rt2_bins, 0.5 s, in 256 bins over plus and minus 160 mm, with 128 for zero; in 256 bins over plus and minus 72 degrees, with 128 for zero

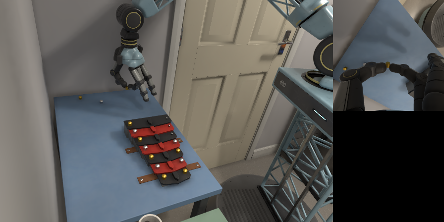R 737 -223 88, 0 -1 -100, -83 56 -1, 6, tips 0 -17 158, 30 108 170, 0 12 160, -30 107 170. Camera 743 665 555, -17 -83 -54, -99 13 11

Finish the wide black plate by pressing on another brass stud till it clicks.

0 67 222 129 128 128 166 255 128 129 128 128 121 131 128 126 127 128 122 131
